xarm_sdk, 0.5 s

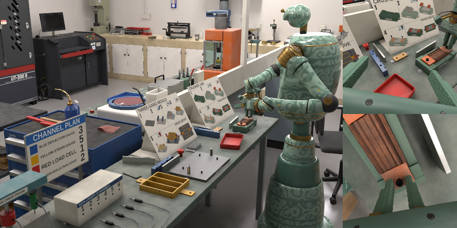R 352 -75 869, 0 0 -100, 97 -24 0, 22. L 262 266 1014, 78 -51 -35, -61 -75 -27, 110. Base. Camera -481 2400 1669, 47 -83 -29, -87 -49 -1
right.set_servo_cartesian([352.0, -75.3, 868.8, -180.0, -0.2, 75.8])
right.set_gripper_position(168)
left.set_servo_cartesian([262.5, 265.5, 1014.1, -142.4, -63.6, -73.9])
left.set_gripper_position(850)
base.move(0.0, 0.0, 0.0)

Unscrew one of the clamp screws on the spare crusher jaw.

right.set_servo_cartesian([352.1, -75.2, 868.3, -179.9, -0.1, 11.9])
left.set_servo_cartesian([262.3, 265.2, 1014.2, -142.3, -63.6, -73.9])
